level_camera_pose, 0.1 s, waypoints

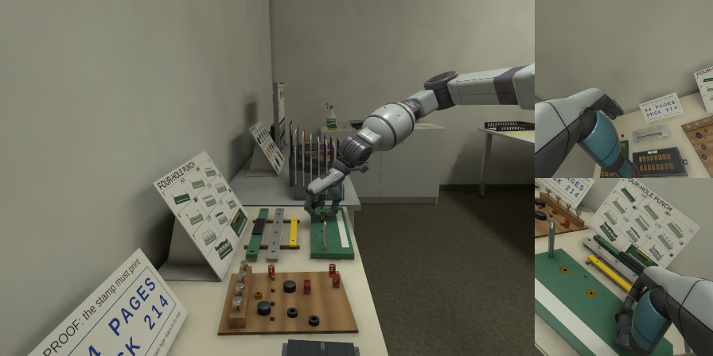R 166 440 1082, -1 100 0, -100 -1 -6, 3, tips 24 40 133, 27 72 135, 9 55 79. L 110 -110 402, 0 100 0, 98 0 20, 119, tips 22 14 152, 30 -130 154, 6 -130 154. Camera 479, -1 26 96, 100 4 0
R541610520499600500400499494003t500500500i500500500m500500500 L527473351500600500598500520119t500500500i500500500m500500500

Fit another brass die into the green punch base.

R541610520499600500400499493000t501507497i501492496 L528472350
